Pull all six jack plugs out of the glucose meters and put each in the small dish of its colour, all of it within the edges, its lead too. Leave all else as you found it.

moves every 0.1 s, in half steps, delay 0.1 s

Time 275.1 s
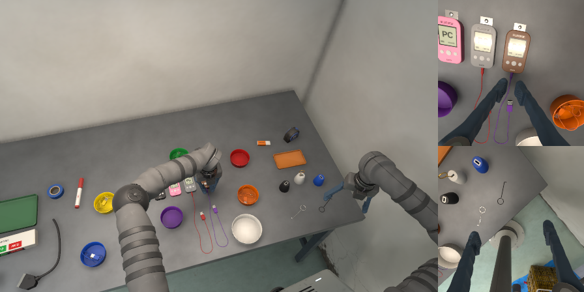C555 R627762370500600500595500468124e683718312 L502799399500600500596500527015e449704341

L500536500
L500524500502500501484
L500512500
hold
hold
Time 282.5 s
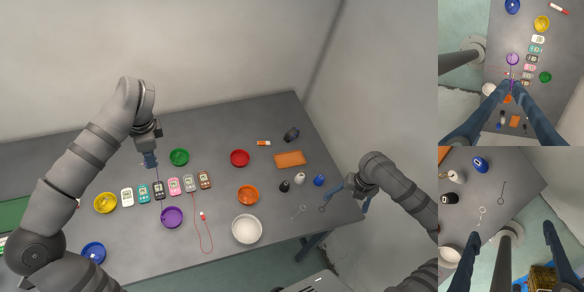C555 R627762370500600500595500468124e683718312 L462689363500600500467500594004e423649293

hold
hold
hold
hold
hold
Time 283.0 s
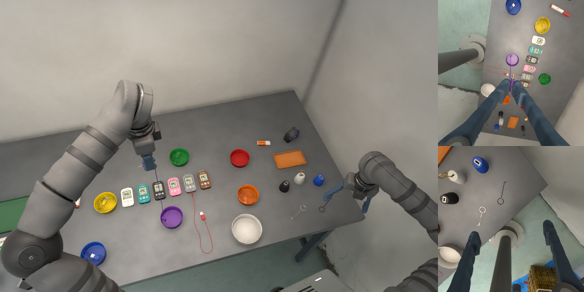C555 R627762370500600500595500468124e683718312 L461690363500600500466500594004e423649293

hold
hold
hold
hold
hold
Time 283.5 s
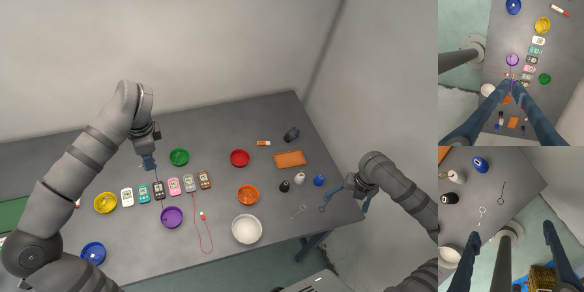C555 R627762370500600500595500468124e683718312 L461690363500600500466500594004e423649293

hold
hold
hold
hold
hold
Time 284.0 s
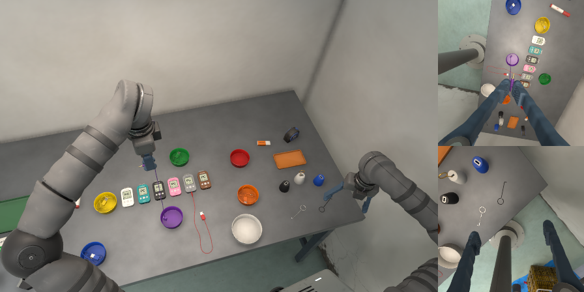C555 R627762370500600500595500468124e683718312 L461690363500600500466500594004e423649293

hold
hold
hold
L501530503
L503560508
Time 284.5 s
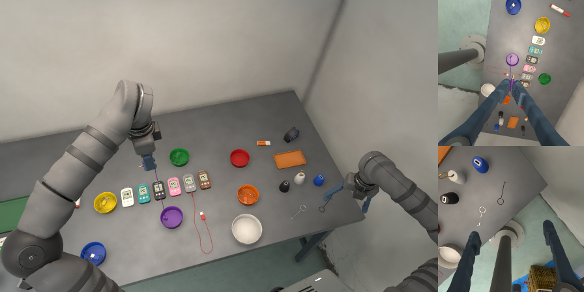C555 R627762370500600500595500468124e683718312 L461690363500600500466500594004e423649293

L502582512
L499576522
L494552550
L490528589
L485518631
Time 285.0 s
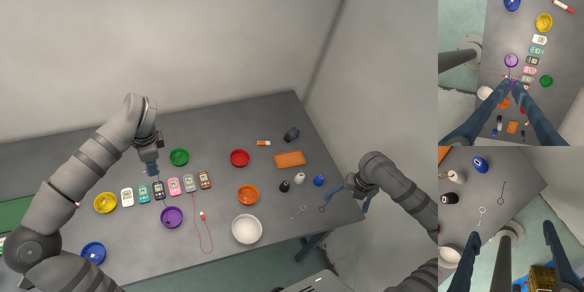C555 R627762370500600500595500468124e683718312 L461703367500600500467500594004e419656297

L485522657500500500500
L485534661
L488542649
L494544611
L499540569
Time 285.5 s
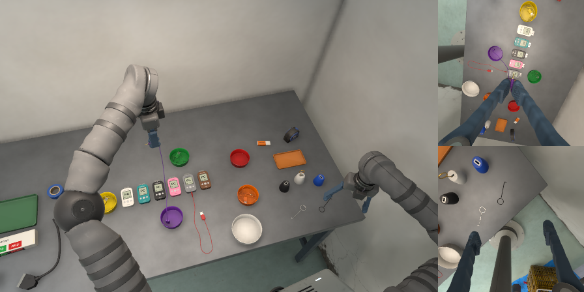C555 R627762370500600500595500468124e682718312 L458709397501600498466502594004e437660319

L499528532
hold
hold
hold
L500500500
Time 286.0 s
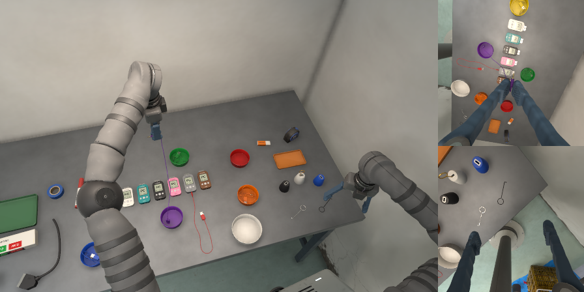C555 R627762370500600500595500468124e683718312 L458714406500600500467500594004e442664326

hold
hold
hold
hold
hold
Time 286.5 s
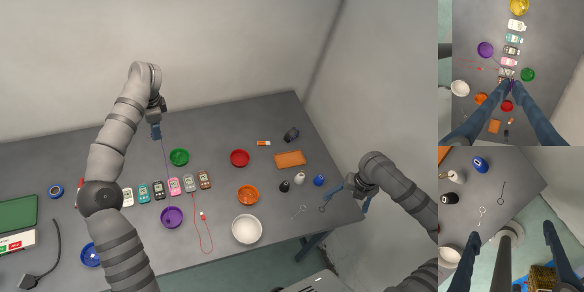C555 R627762370500600500595500468124e683718312 L458714406500600500466500594004e442664326

hold
hold
hold
hold
hold
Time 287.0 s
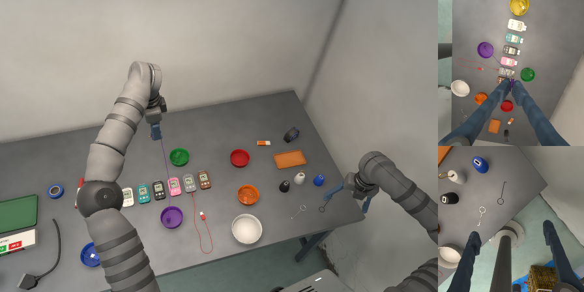C555 R627762370500600500595500468124e683718312 L458714406500600500466500594004e442664326

hold
hold
hold
hold
hold
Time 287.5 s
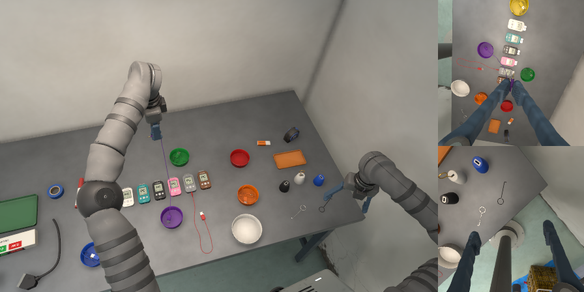C555 R627762370500600500595500468124e683718312 L458714406500600500466500594004e442664326

hold
hold
hold
hold
hold
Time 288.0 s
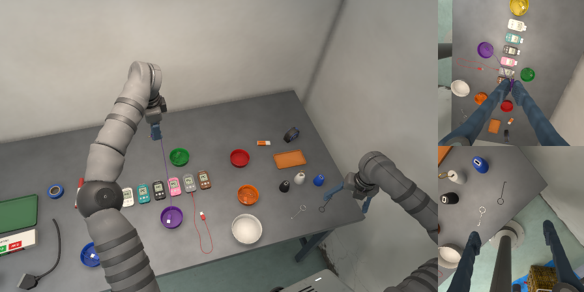C555 R627762370500600500595500468124e683718312 L458714406500600500466500594004e442664326

hold
hold
hold
hold
L549500493
